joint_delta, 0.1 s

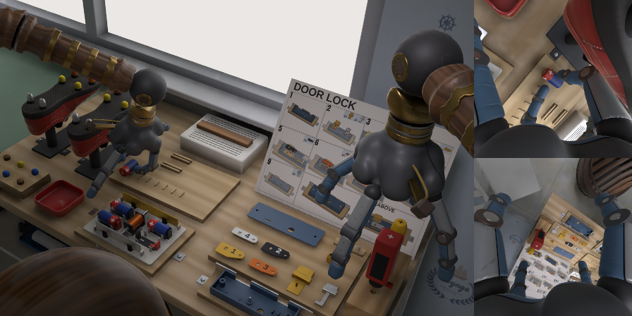R joints 55 102 -77 115 106 -96 -28, 594 -228 345, 0 0 -100, 0 100 0, 195, tips 0 -110 179, 109 0 179, 0 109 179, -109 0 179. L joints 61 95 -114 107 72 -80 -26, 627 477 51, 1 35 -94, -25 91 34, 31, tips 0 25 179, 146 0 157, 0 -25 179, -146 0 158. Torso joints 273. Base. Camera -8 -479 936, 58 54 -61, 70 -71 5

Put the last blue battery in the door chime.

L501493495495491504500491t500495500i500500500m500505500r499500500
